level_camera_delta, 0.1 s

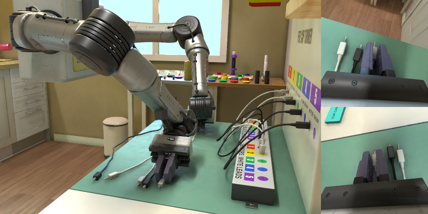R 8 300 635, -27 45 -85, -95 0 30, 10. L 158 300 1124, 14 45 88, 99 0 -16, 10. Base. Camera 323, 0 22 98, 100 -1 0

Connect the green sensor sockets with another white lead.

R499495501501500499490 L501494500499501500490 B500500500
